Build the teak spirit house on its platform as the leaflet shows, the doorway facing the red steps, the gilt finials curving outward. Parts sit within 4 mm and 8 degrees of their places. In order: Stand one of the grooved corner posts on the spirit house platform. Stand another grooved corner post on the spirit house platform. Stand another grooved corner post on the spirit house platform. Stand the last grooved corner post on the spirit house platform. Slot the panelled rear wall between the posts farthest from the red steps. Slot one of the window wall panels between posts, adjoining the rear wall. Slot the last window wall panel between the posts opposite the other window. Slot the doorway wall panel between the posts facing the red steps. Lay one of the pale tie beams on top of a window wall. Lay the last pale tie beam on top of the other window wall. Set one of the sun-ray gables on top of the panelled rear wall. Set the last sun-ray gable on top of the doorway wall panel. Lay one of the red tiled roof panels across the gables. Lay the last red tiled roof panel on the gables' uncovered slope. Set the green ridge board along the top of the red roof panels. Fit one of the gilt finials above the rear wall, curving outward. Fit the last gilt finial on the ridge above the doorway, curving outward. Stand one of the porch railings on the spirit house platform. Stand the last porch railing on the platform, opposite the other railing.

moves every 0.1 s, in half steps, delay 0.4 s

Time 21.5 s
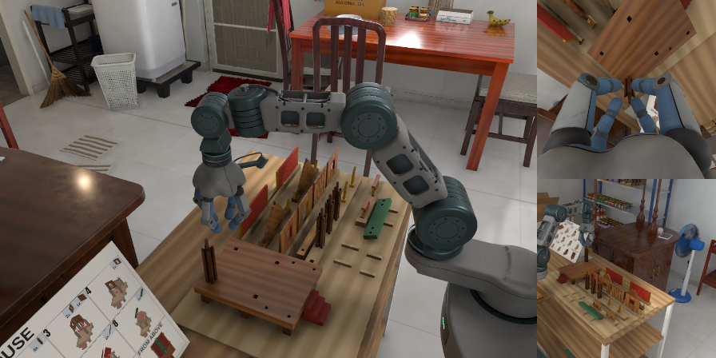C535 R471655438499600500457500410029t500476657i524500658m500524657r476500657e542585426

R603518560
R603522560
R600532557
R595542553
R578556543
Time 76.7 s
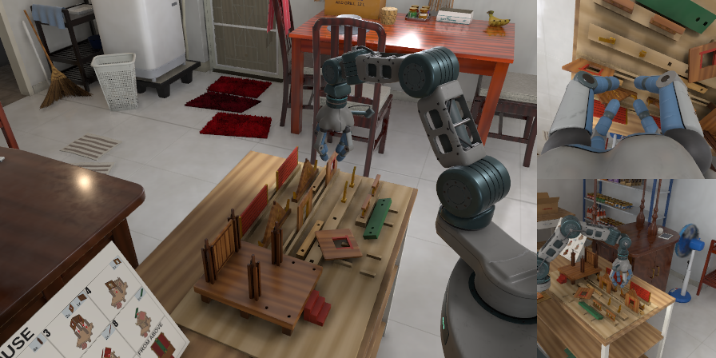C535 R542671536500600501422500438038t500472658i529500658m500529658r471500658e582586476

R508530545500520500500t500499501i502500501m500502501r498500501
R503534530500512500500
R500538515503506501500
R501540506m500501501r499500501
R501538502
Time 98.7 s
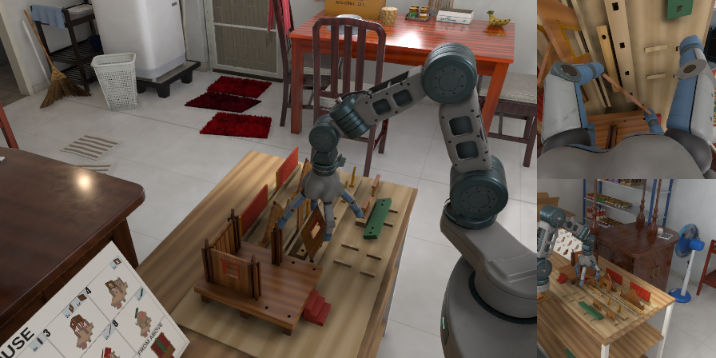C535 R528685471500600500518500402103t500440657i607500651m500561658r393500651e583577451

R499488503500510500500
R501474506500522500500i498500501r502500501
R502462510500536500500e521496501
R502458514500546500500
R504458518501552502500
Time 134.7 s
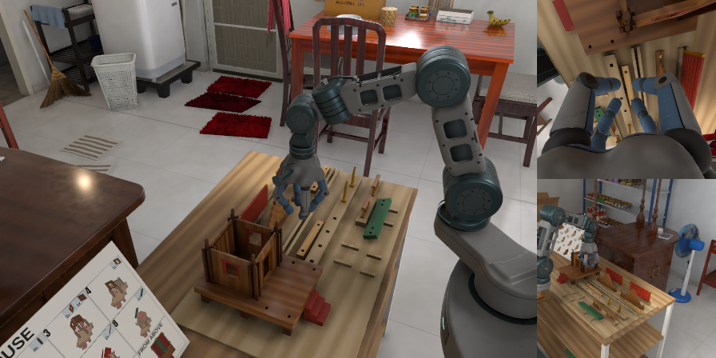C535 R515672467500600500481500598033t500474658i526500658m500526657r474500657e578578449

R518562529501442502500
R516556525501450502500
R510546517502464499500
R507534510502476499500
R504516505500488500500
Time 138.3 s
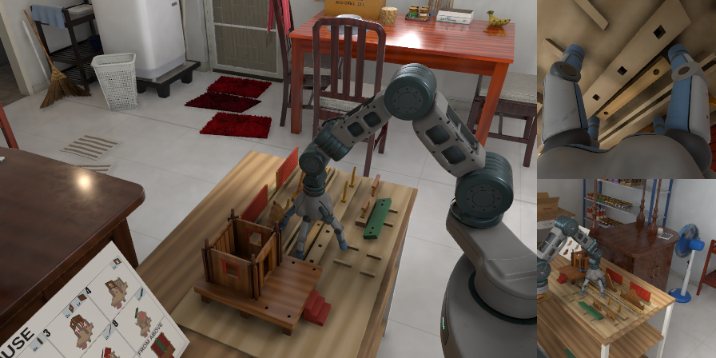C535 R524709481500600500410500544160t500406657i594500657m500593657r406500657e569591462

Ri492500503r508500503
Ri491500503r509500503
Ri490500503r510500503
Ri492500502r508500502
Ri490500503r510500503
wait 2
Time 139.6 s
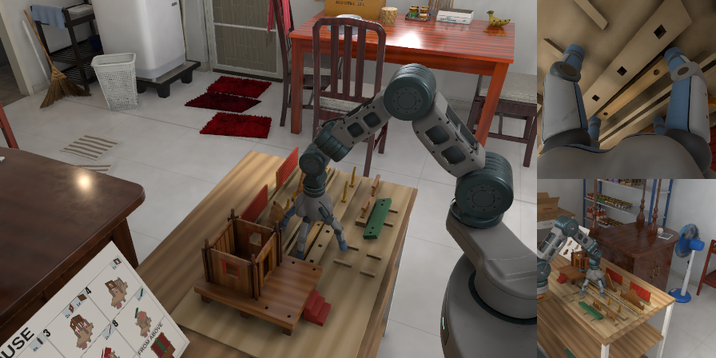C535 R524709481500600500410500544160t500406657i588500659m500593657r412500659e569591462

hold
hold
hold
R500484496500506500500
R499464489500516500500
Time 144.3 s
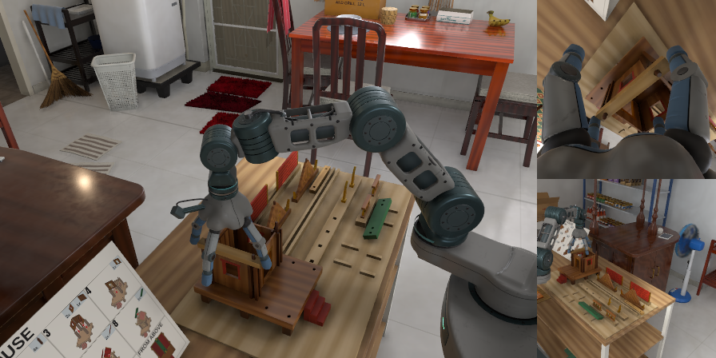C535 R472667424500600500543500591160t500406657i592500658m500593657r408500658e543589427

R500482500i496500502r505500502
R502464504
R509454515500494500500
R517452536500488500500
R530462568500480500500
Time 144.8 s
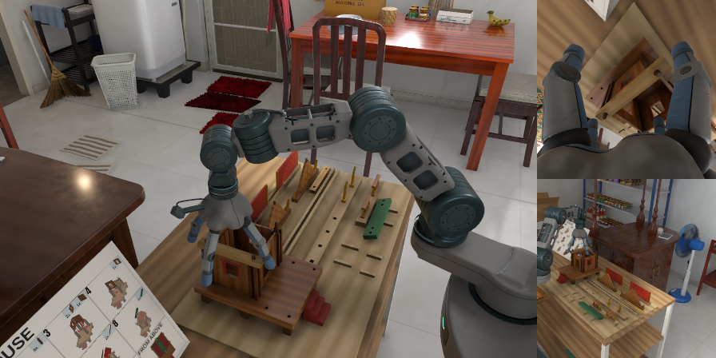C535 R472667424500600500543500590160t500406657i598500655m500593657r401500655e543589427

R543478592499470498500
R550494607499466498500
R552504611502464499500
R552510611502464499500e541498556
R552514611500464500500
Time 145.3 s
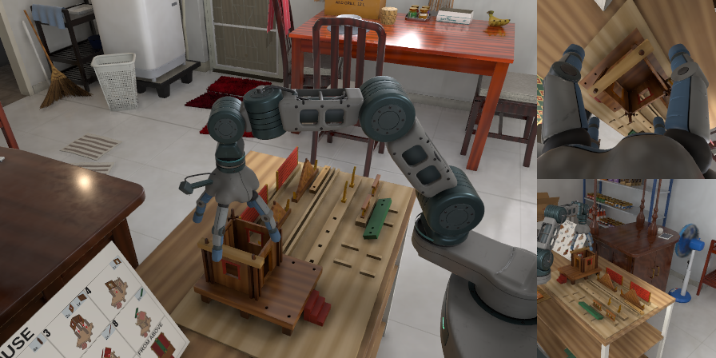C535 R477656435499600500531500595160t500406657i594500657m500593657r406500657e548586431

R552518611500464500500
R551520609500464500500
R552522606500464500500
R553526608500464500500
R553528608502464499500
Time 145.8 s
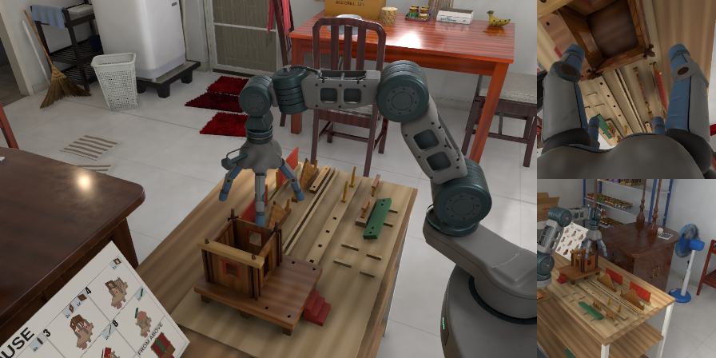C535 R491658465500600500498500600160t500406657i594500657m500593657r406500657e559584446

R552526606502464499500
R552528606500464500500
R553528608500464500500
R553528608502464499500e521530554
R552528606503464501500e520534557
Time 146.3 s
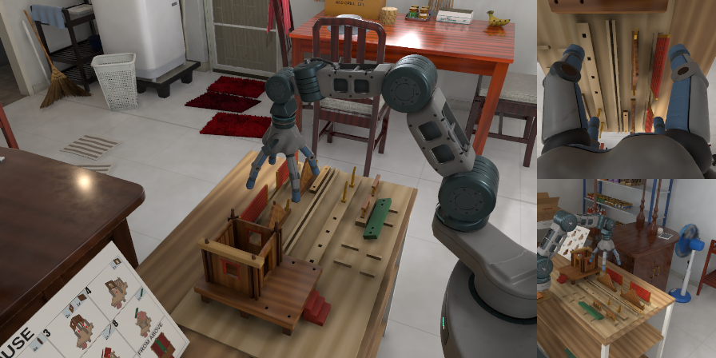C535 R505664493500600500464500593160t500406657i594500657m500593657r406500657e567585459

R554530605501464502500e517534556
R552530606500464500500e514544558
R551530604502464499500
R554530605503464501500
R548528597503466501500
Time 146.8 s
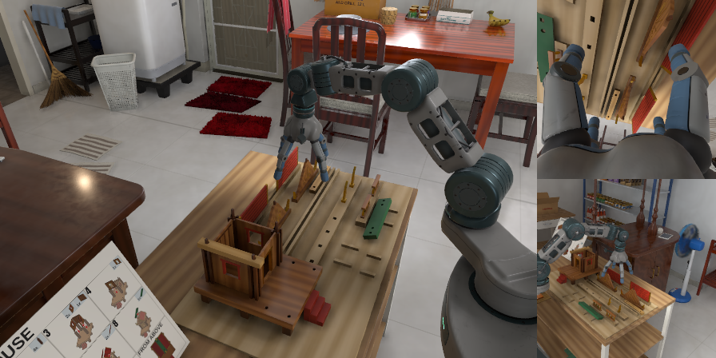C535 R520672522500600499435500576160t500406657i594500657m500593657r406500657e572593474

R540528585502470499500
R529524562502480499500
R519518540503488501500
R507508519503494501500
R500502504
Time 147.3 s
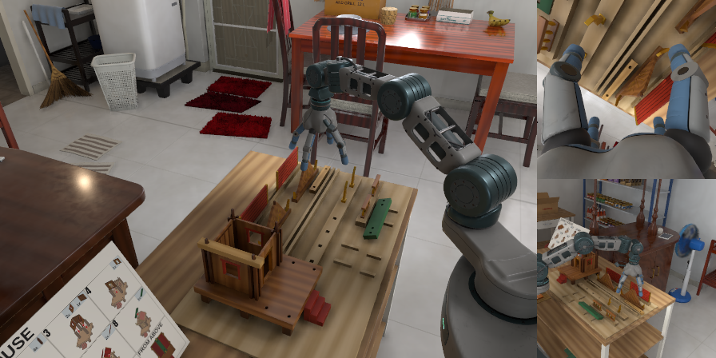C535 R534680549500600499413500550160t500406657i594500657m500593657r406500657e575607490

hold
R500498500500500500500
hold
hold
hold
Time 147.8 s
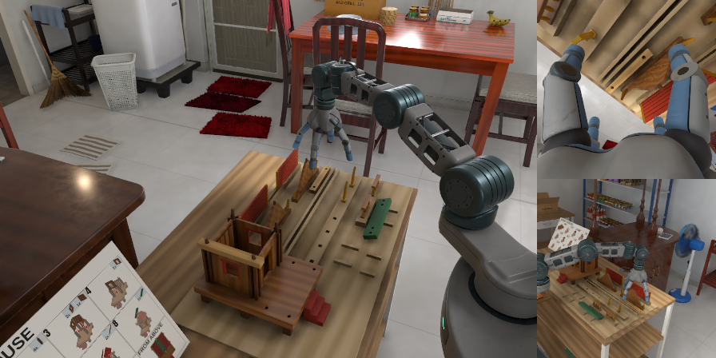C535 R537683557500600500409500542160t500406657i594500657m500593657r406500657e575616495

hold
Rt500500499m500501499
Rm500499500
Rt500501499
Rt500503500m500497500
Rt500505500
Rt500506501m500497501
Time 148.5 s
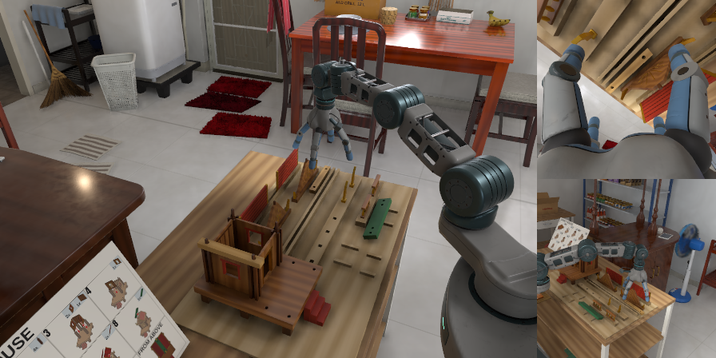C535 R537683557500600500409500542160t500407657i594500657m500594657r406500657e575616495

Rt500506501m500496501
Rt500507501m500495501
Rt500506500
Rt500506500m500497500
Rm500496500
hold
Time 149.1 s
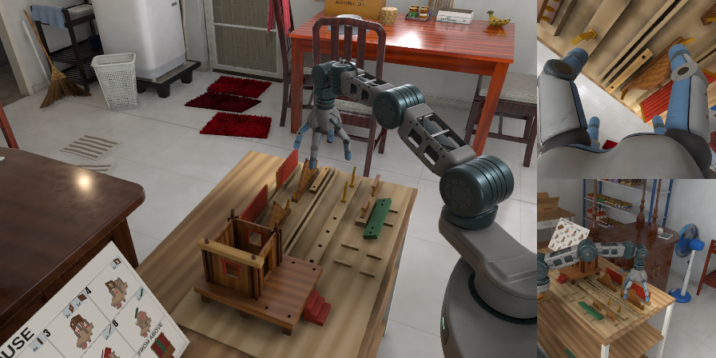C535 R537683557500600500409500542157t500413657i594500657m500590658r406500657e575616495

Rm500496501
Rm500495501
hold
hold
Rm500497500
hold
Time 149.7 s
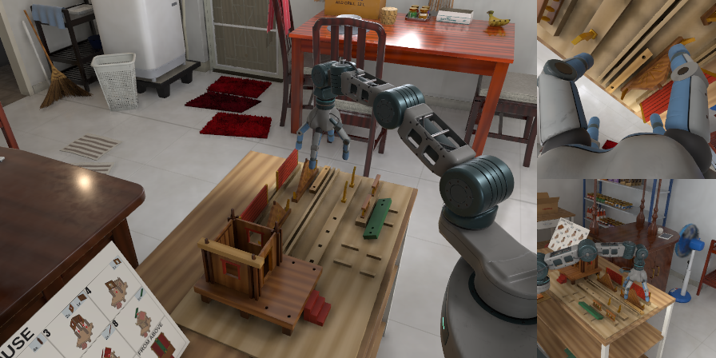C535 R537683557500600500409500542142t500421657i594500657m500582659r406500657e575616495

Rm500498500
Rm500498500
Rm500498500
Rm500498500
Rm500498499
Rm500498499
Rm500497499
Rm500496500
Rm500496500
Rm500496500
Rm500496499
hold
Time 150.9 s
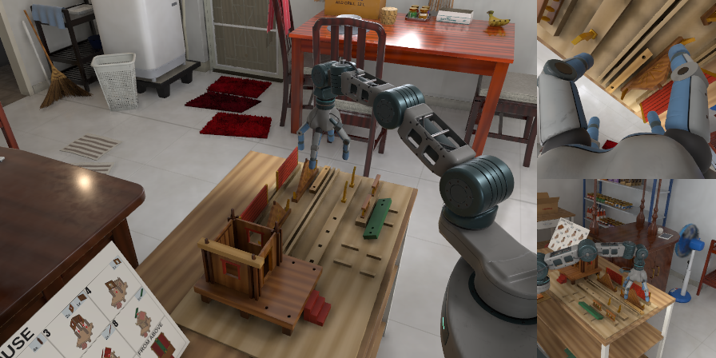C535 R537683557500600500409500542132t500421657i594500657m500572658r406500657e575616495

Rm500497499
Rm500497500
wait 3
R498512501
R498528501
R498542501
R500552500
R500564500
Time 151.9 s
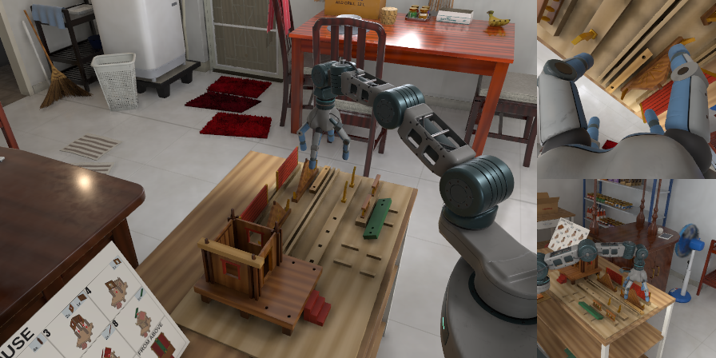C535 R537683557500600500409500542124t500421657i594500657m500564658r406500657e575616495

R500570500
R500566500e502532508
R500554500
R500542500
R500530500
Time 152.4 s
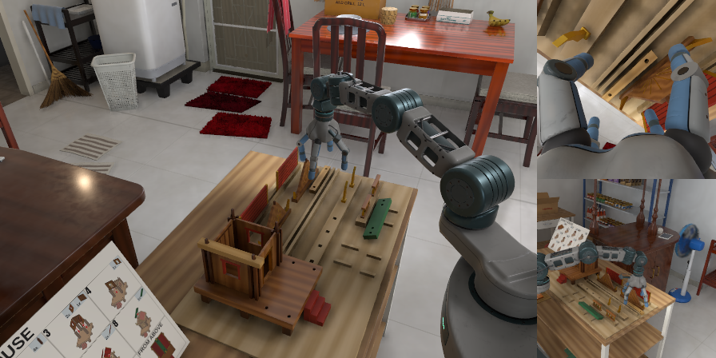C535 R537695557500600500409500542124t500421657i594500657m500564658r406500657e574619496

R500516500
hold
hold
hold
Ri503500498r497500498
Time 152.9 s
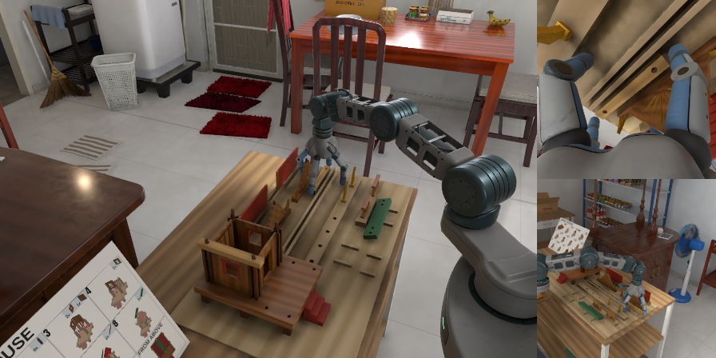C535 R537709557500600500409500542124t500421657i594500657m500564658r406500657e574626498

Ri493500503r508500503
hold
Ri491500503r509500503
Ri495500501r506500502
Ri496500501r507500502
Ri493500502r510500503
Ri490500503
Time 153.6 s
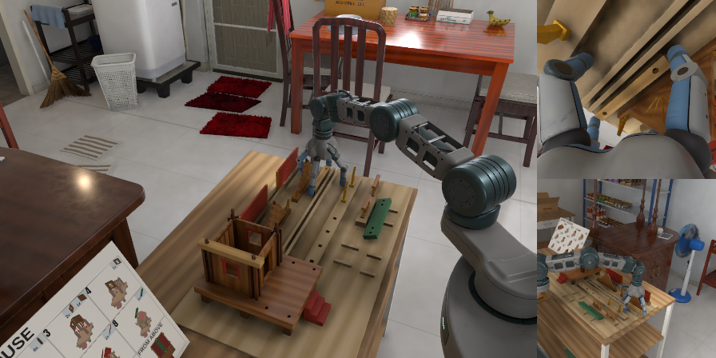C535 R537709557500600500409500542124t500421657i591500659m500564658r410500659e574626498

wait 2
R499482498
R499464498
R500456500
R500462500
R500476500
hold
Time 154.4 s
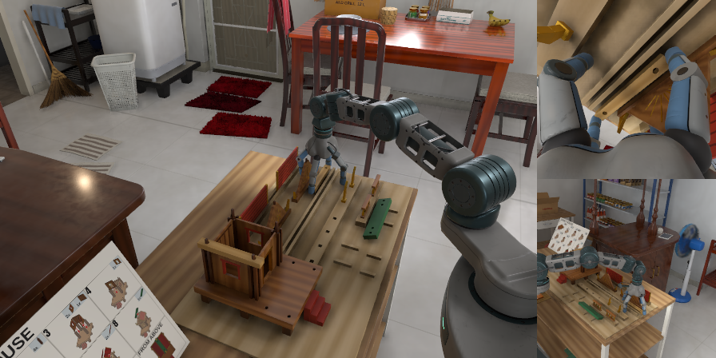C535 R537707557500600500409500542124t500421657i589500659m500564658r412500659e574625498

hold
hold
R493488486500506500500
R485474467500514500500
R472458440500526500500
R462450418500536500500
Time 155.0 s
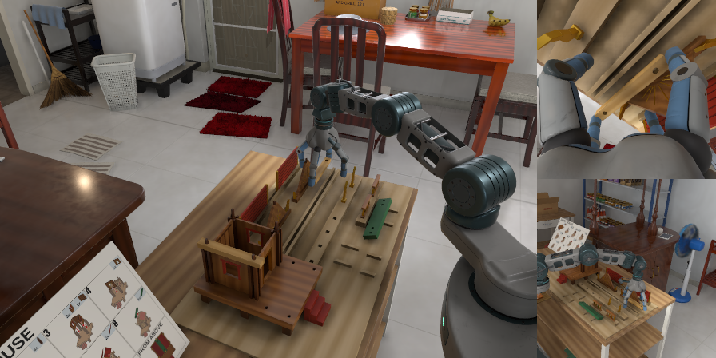C535 R537700557500600500409500542124t500421657i589500659m500564658r412500659e575621497

R454442402500540500500e494428445
R451440395497544499500
R451440395497546499500
R447440392497546499500
R447440392498546501500
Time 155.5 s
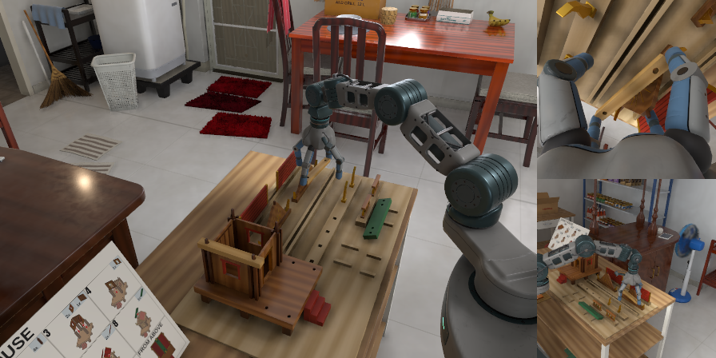C535 R531693545500600501419499558124t500421657i589500659m500564658r412500659e574609490

R447442392498544501500
R447444392497544499500
R447444390497546499500
R447444392499546498500e486478447
R449444391499544498500
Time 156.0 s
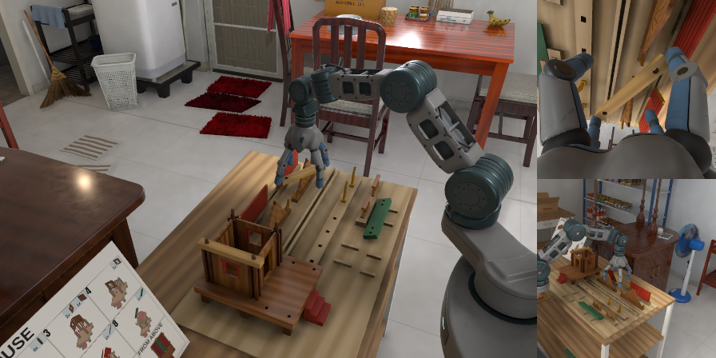C535 R518677517500600501450499586124t500421657i589500659m500564658r412500659e572592473

R447448392498544501500
R444452389498544501500
R444458389500546500500
R447468390499546498500
R449492400497542499500
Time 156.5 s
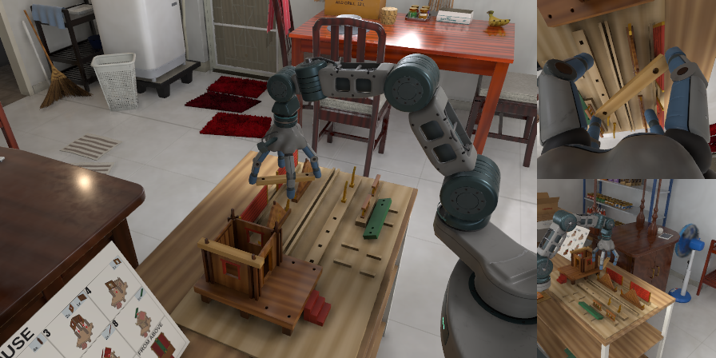C535 R504661488500600500490500600124t500421657i589500659m500564658r412500659e568584457

R456516419498536501500
R472532449500524500500
R488536475500514500500
R497524493
R499508498
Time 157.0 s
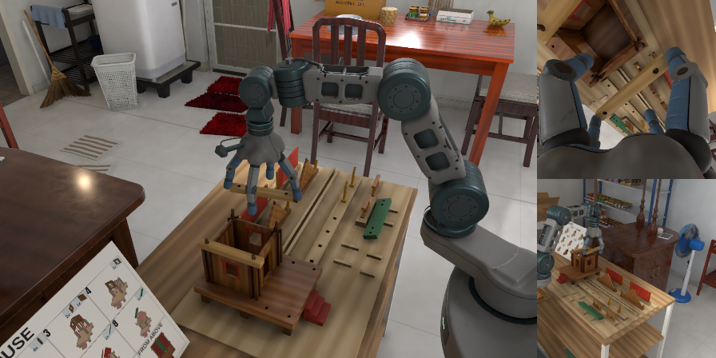C535 R489652459500600500531500595124t500421657i589500659m500564658r412500659e559582443

hold
hold
R503508501
R503520501e503506507
R502524499500498500500
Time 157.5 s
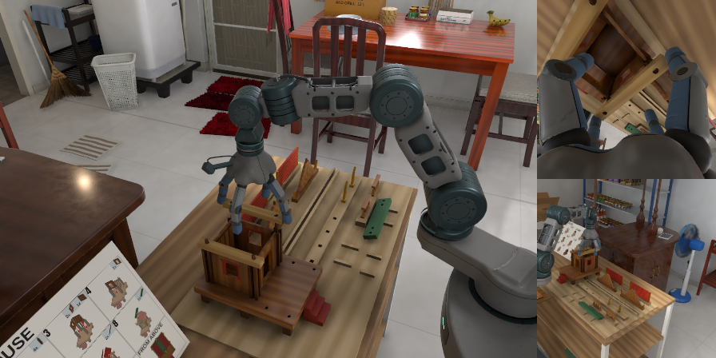C535 R485659452500600500543500590124t500421657i589500659m500564658r412500659e555583440

R502526499
R500524500
R500522500
R500514500
hold
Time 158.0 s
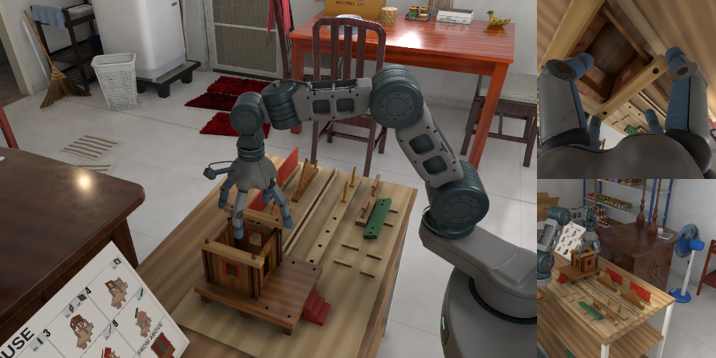C535 R485663452500600500543500591124t500421657i589500659m500564658r412500659e555584441

hold
hold
Ri505500498r497500499
Ri507500497
Ri508500497
Ri505500498
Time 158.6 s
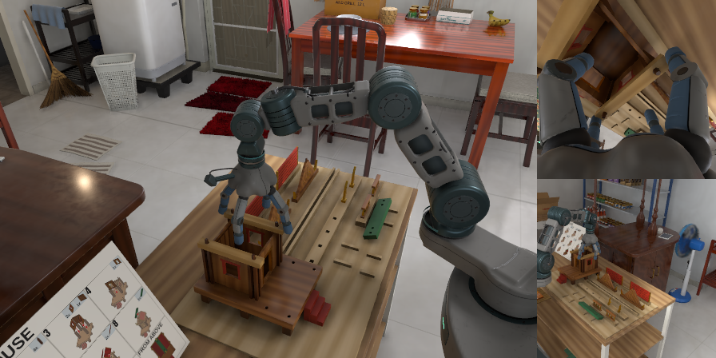C535 R485667452500600500542500591124t500421657i589500659m500564658r412500659e554585441

Ri504500499r495500498
Ri502500499r494500497
Rr493500497
Rr495500498
hold
Rr498500499
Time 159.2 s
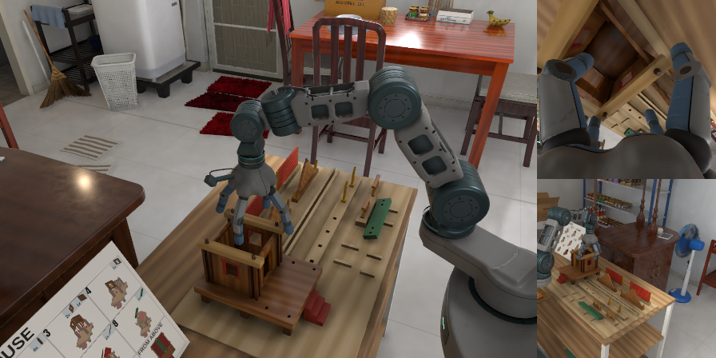C535 R485667452500600500542500591124t500421657i597500656m500564658r409500658e554585441

hold
hold
R500480500
R500460500
R500454500
R501458502
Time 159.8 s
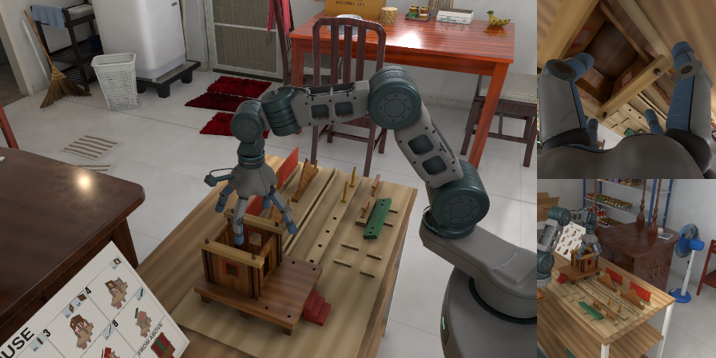C535 R485667452500600500542500591124t500421657i598500655m500564658r401500655e554585441

R501474502
hold
hold
hold
R499488503500492500500t500512500i483500502m500489499r517500502
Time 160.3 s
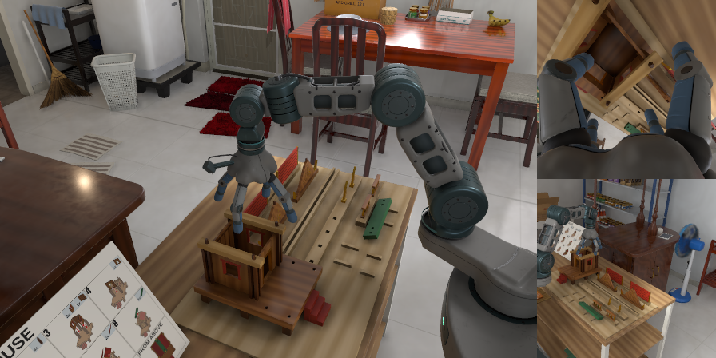C535 R485657452500600500542500591124t500421657i598500655m500564658r401500655e556583441

R501474506500480500500
R504466514500468500500t500512500i485500502m500489500r516500502
R507466519500458500500t500512500i488500500m500488500r513500500
R507468525500454500500t500512500i488500500m500488500r513500500
R510474531500454500500t500512500i489500500m500488500r512500500
R511480537500452500500t500512500i488500500m500488500r513500500
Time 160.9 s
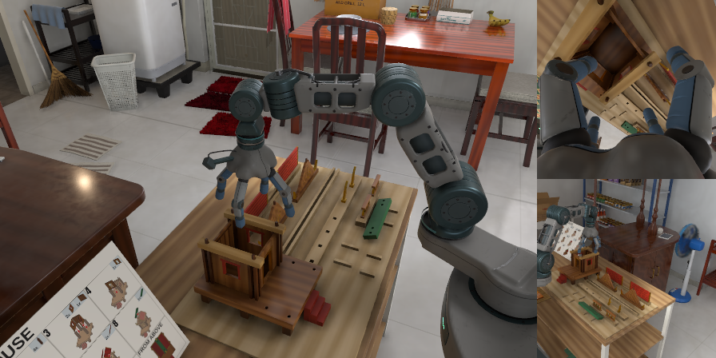C535 R485654452500600500536500593108t500430657i587500657m500557657r413500657e556583441

R513486542500452500500t500512500i488500500m500488500r513500500
R514494549500452500500t500512500i488500500m500488500r513500500
R516500552500454500500t500512500i488500500m500490500r512500500
R516508552500454500500t500512500i488500500m500495500r512500500
R516516552500452500500t500512500i488500500m500496500r512500500e508514532
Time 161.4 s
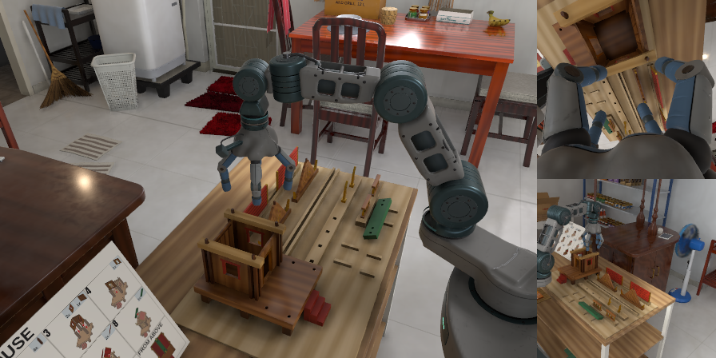C535 R488647460500600500494500600074t500447658i570500658m500541657r431500657e558583444

R513524547500452500500t500510500i488500500r512500500
R512528545500452500500t500505500i488500500r512500500
R512532539500452500500t500503500i488500500r512500500
R509534533500452500500i487500500r512500500
R507536530502452499500i487500500r512500500
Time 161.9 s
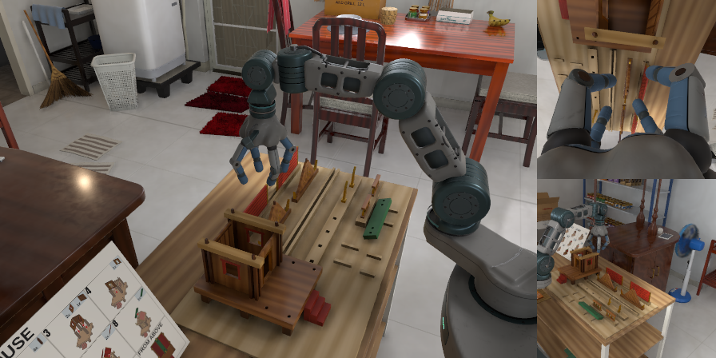C535 R492648473500600500451500587043t500466658i552500658m500529657r449500657e560585451

R507540525503452501500t500502500i497500500m500499500r501500500
R507542523501454502500t500506498i494500497m500492497r506500497
R508540523500454500500t500500499i495500500m500501500r505500500
R505542520500452500500t500503498i492500498m500495498r507500498
R503544516500452500500t500505498i489500497m500491497r511500497
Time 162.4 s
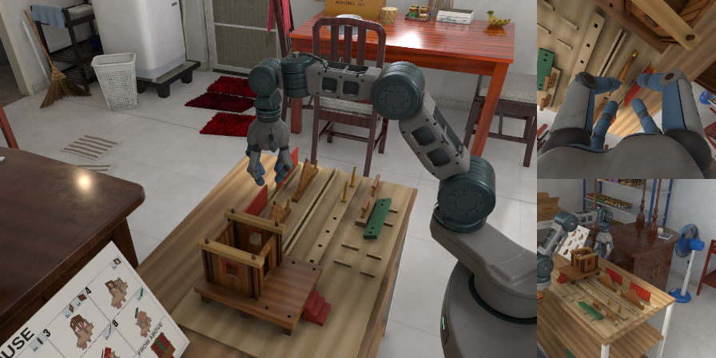C535 R495656483500600500418501557035t500473658i534500658m500527657r467500657e561588457

R505546515500452500500t500508497i487500494m500487494r512500495
R504544514500454500500t500496502i502500502m500506502r498500502
R505542511500458500500
R502540510501460502500
R502538510501466502500m500505502
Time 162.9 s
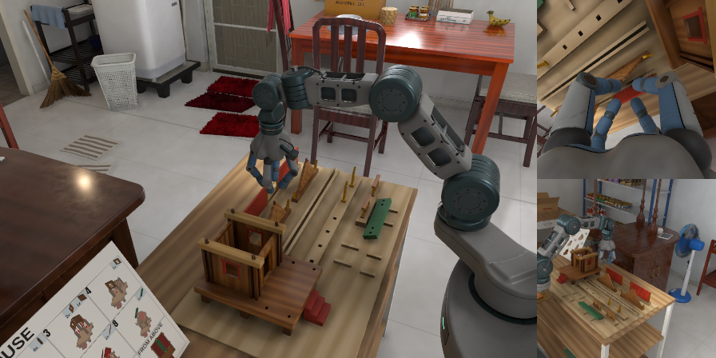C535 R496668489500600500401500516025t500477656i525500656m500521656r475500656e561592460

R502536508500470500500e500518509
R502538504500478500500e497520508
R501542502501486502500e496516506
R501542502e496516506
R500536500500498500500
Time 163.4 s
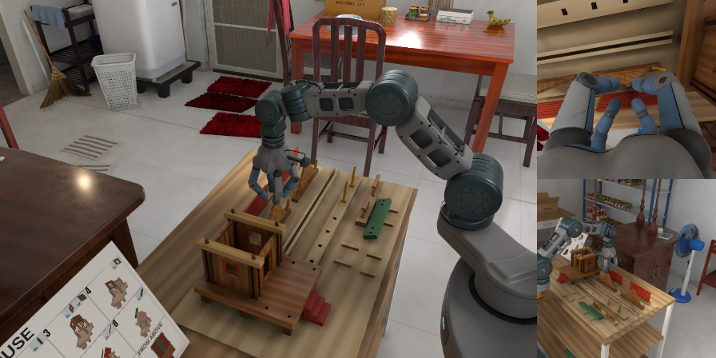C535 R497679492500600500403500478034t500474657i526500658m500526657r473500657e560595463

R500520500
R500506500
hold
hold
R500500500t500505500i495500500m500495500r505500500
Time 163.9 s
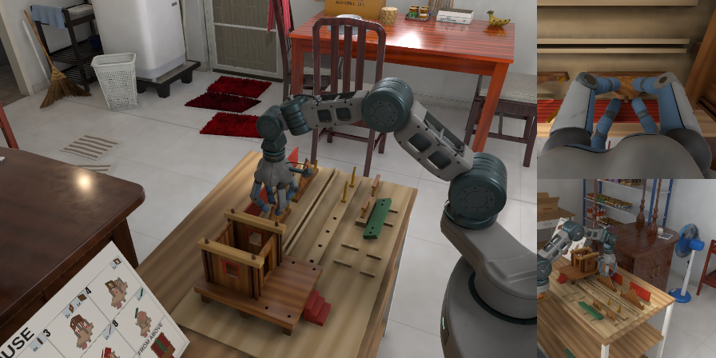C535 R497690493500600500406500466034t500473657i527500658m500527658r473500657e559600465

hold
Rt500505500i494500500m500495500r505500500
Rt500505500i494500500m500494500r505500500
Rt500505500i494500500m500495500r505500500
Rt500505500i494500500m500494500r505500500
Rt500505500i494500500m500494500r505500500
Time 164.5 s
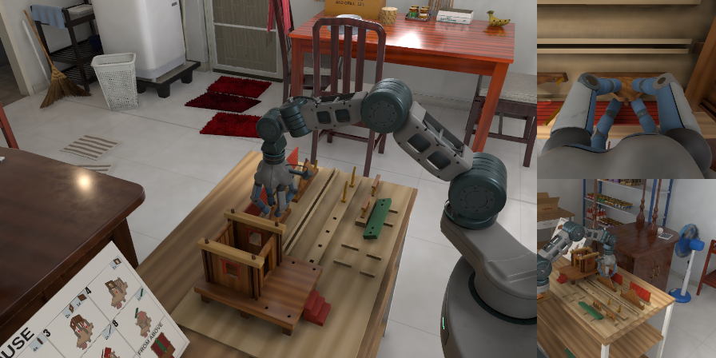C535 R497691493500600500406500466028t500477658i524500658m500524658r476500657e559601465

Rt500501500i499500500m500499500r502500500
Rt500507496i489500494m500489494r511500494
Rt500514491i478500486m500478486r521500487
Rt500519488i470500480m500470480r529500481
Rt500517490i472500482m500472482r527500483
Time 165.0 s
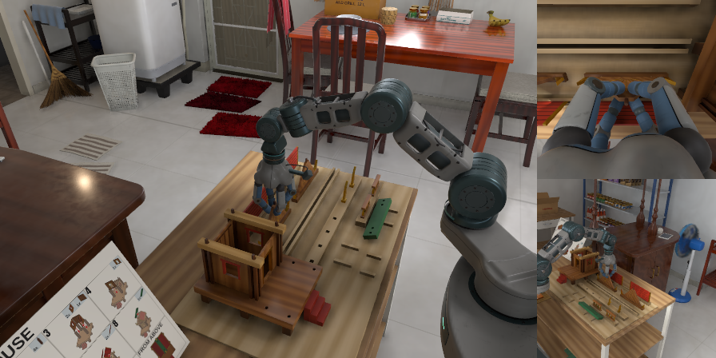C535 R497691493500600500406500466015t500483658i517500659m500518659r482500658e559601465

R500490500i473500482
R500474500
R499450498
R495426494
R490404487
R485388483500498500500
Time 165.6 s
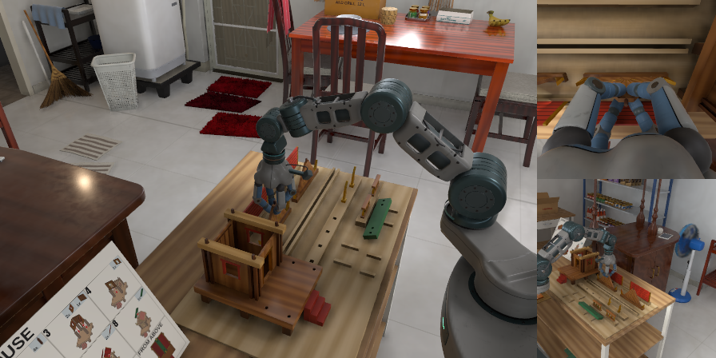C535 R497690493500600500406500466010t500486656i514500657m500515657r485500656e559600465

R482380480500496500500
R482378480
R478390471
R471412461e461480459
R466432450e451478443
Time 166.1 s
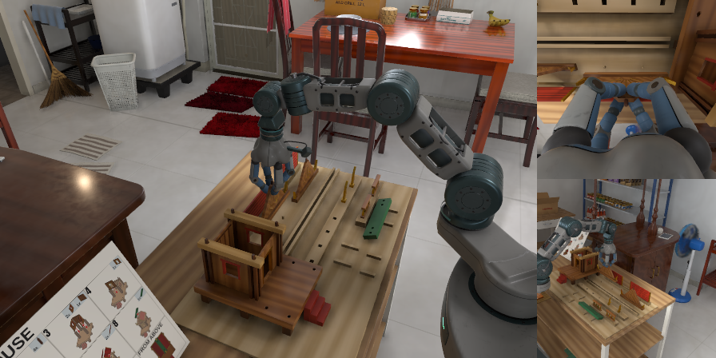C535 R495669491499600500406499465010t500486656i514500657m500515657r485500656e561594462

R452448425499500498500e447490439
R441464406e444504442
R435482398502502499500e444514447
R431492395
R436502400500502500500
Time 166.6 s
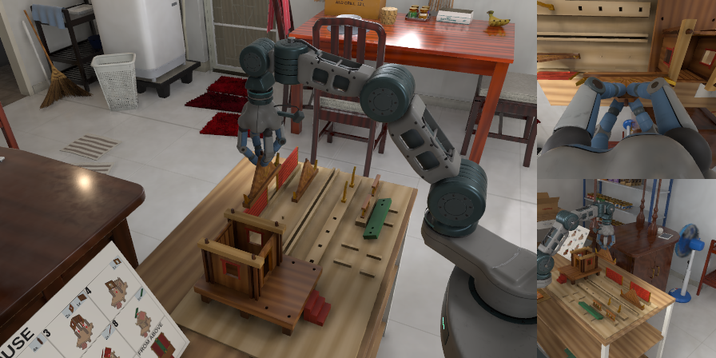C535 R489642482500600500407500464010t500486656i514500657m500515657r485500656e554588452

R441510406498504501500
R456514430
R473516457
R489512481500500500500
hold
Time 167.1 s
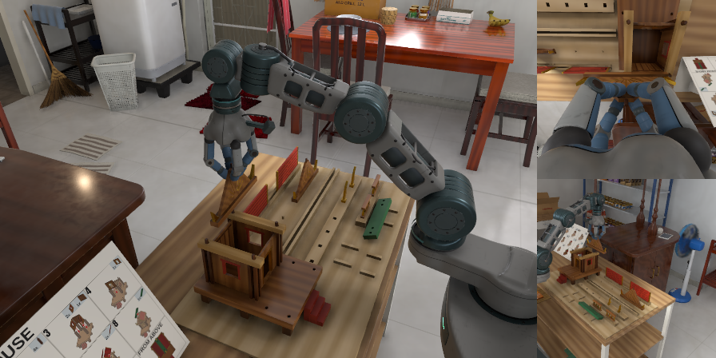C535 R472637456500600500406500466010t500486656i514500657m500515657r485500656e538592438

hold
hold
R498508501
R498518501
R500522500
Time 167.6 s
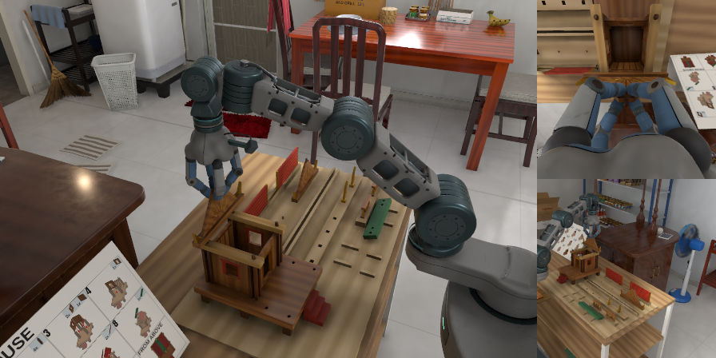C535 R465641445500600500406500467010t500486656i514500657m500515657r485500656e533596431

R501520502
R500512500
R500504500t500515491m500472481
hold
hold
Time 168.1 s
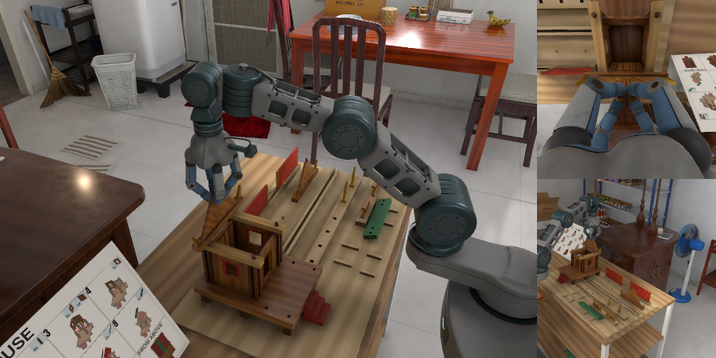C535 R465644445500600500406500467010t500486656i514500657m500515657r485500656e533595432

Rt500512494i479500487m500479487r520500488
Rt500504498i493500496m500492496r507500496
Rt500499500i501500500m500501500r499500500
Rt500497500i503500500m500503500r497500500
Rt500495500i505500500m500505500r495500500
Rt500489500i511500500m500510500r490500500
Rt500488501i512500500m500511500r489500501
Rt500493501i508500500m500507500r494500501
Rt500498501i503500501m500502501
